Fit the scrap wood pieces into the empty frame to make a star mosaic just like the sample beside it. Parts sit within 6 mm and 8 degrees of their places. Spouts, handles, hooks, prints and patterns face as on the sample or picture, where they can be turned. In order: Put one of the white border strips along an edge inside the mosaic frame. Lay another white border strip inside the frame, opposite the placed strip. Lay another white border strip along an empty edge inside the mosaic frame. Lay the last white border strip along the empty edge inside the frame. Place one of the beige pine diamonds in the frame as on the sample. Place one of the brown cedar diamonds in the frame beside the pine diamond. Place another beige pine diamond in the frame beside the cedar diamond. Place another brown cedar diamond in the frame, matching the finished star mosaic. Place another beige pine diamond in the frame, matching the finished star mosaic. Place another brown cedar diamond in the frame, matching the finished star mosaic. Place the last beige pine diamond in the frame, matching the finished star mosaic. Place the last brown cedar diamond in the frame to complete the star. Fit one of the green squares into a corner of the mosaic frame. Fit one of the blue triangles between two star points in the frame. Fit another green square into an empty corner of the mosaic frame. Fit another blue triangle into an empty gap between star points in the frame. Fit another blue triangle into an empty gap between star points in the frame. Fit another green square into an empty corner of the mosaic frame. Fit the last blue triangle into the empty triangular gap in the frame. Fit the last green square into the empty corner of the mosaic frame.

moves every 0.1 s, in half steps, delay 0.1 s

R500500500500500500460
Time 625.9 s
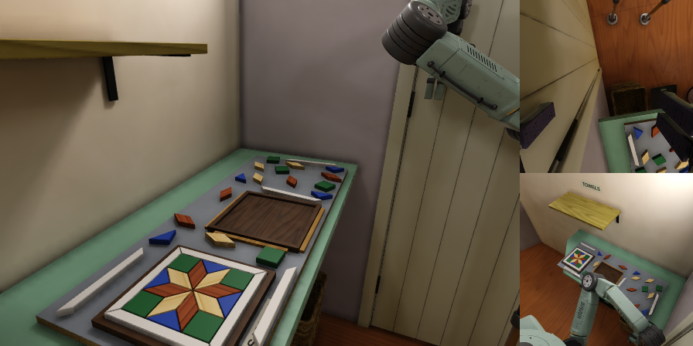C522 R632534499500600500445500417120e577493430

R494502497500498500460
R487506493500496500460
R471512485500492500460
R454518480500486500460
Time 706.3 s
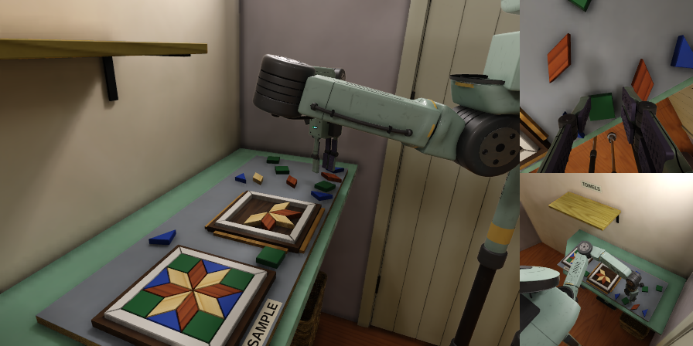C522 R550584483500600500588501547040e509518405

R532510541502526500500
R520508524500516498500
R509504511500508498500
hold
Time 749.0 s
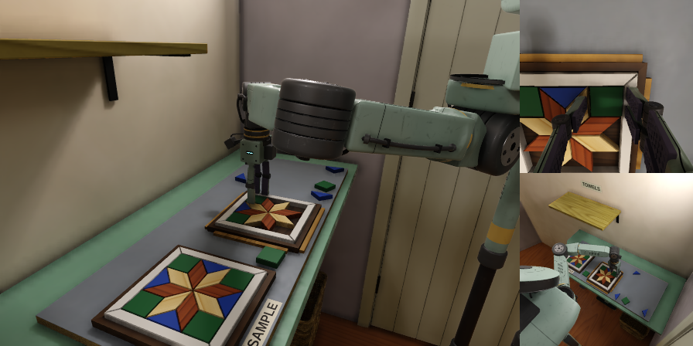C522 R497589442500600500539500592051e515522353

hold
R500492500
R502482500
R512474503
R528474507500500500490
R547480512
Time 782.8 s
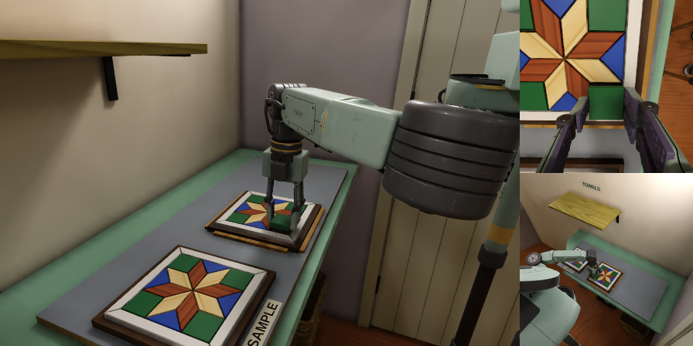C522 R512586406500600500593500462044e541523320

R500500500
hold
R500504500
R500508500
R500510500
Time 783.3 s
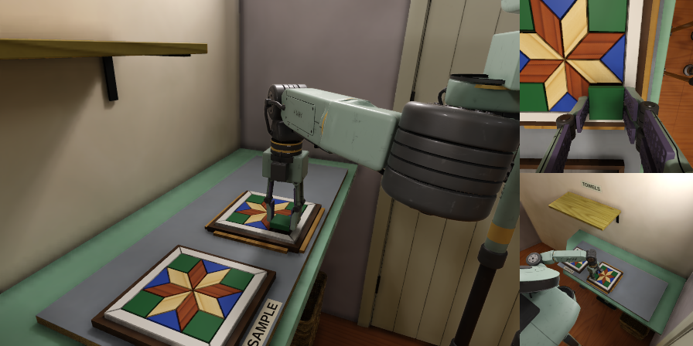C522 R512587406500600500592500462044e540524320

R500512500e498516498
R500510500e498512500
R500506500
R500502500
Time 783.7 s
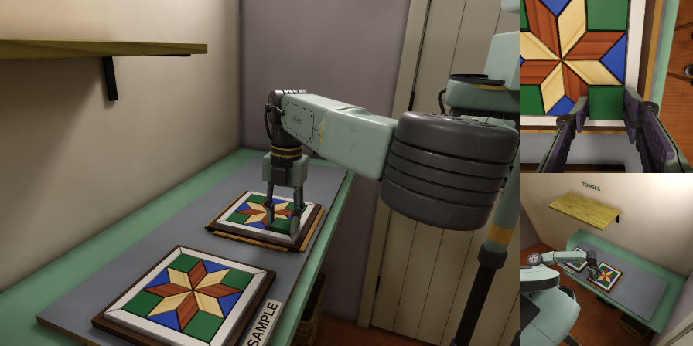C522 R512589406500600500592500462044e540526320

R500502500
hold
hold
R500500500500500500510
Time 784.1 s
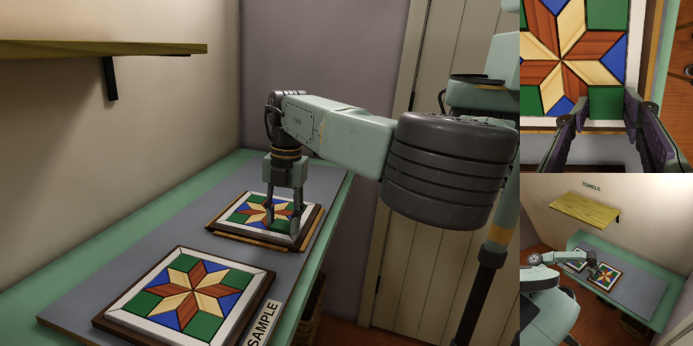C522 R512589406500600500592500462044e540526320

R500500500500500500507
hold
hold
hold
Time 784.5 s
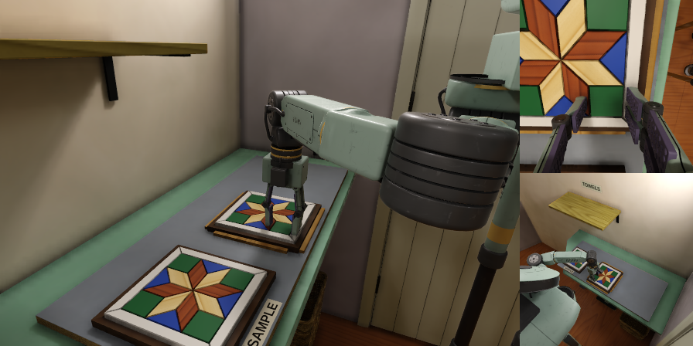C522 R512589406500600500592500462051e540526320

hold
R500490500
R500478502500500500540
R499464510500500498540
R498452522500500500540
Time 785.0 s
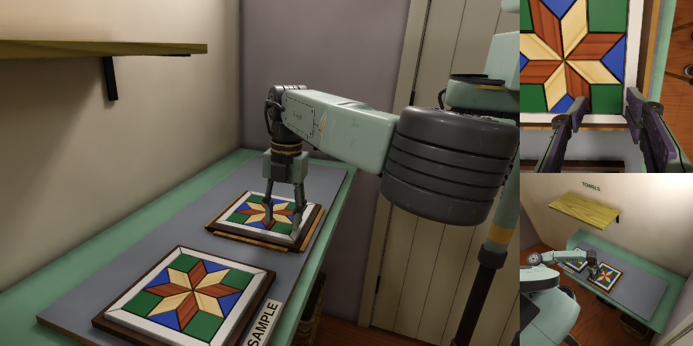C522 R512585406500600500592500462055e540524321

R496442542500500500540
R496442560500500500540
R495444580500500500540
R494448590500500500540
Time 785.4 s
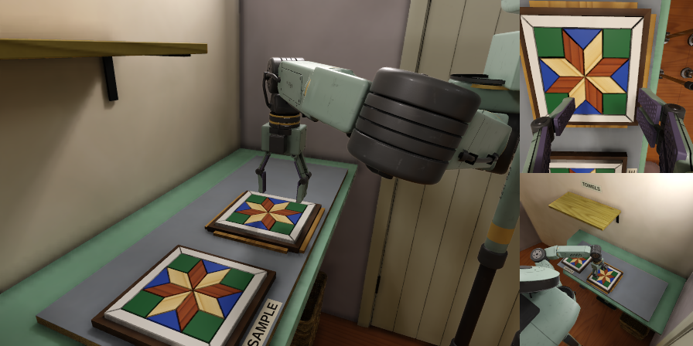C522 R511572419500600500593500462088e531516331

R494460582
R496474570
R498488548
R499496530
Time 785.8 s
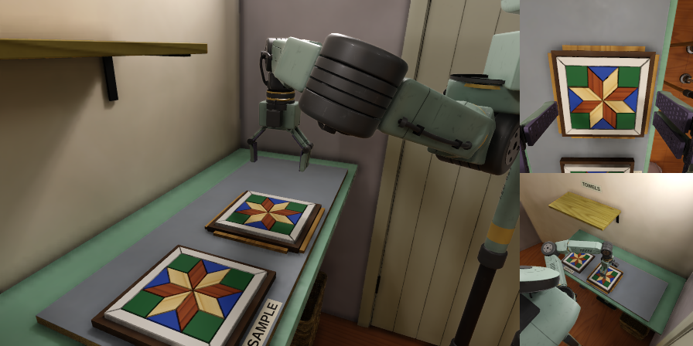C522 R510566435500600500592500462120e522510345

R499500514
hold
hold
hold
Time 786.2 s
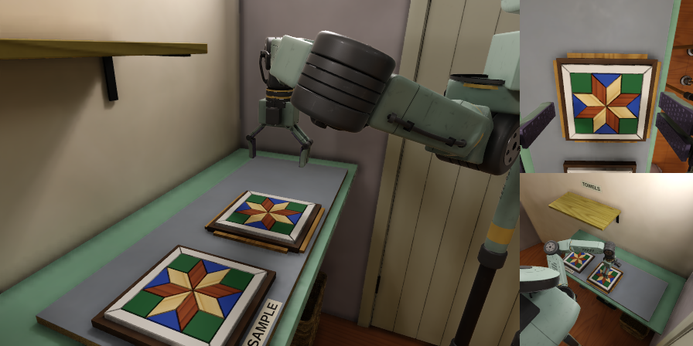C522 R510566436500600500593500462120e521510347

hold
hold
hold
hold
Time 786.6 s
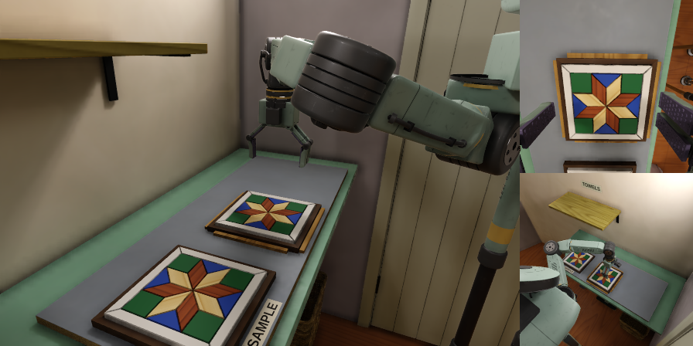C522 R510566436500600500592500462120e521510347

hold
hold
hold
hold
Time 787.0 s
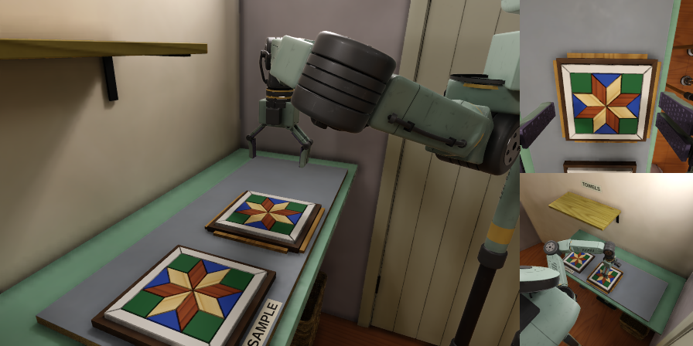C522 R510566436500600500592500462120e521510347

done
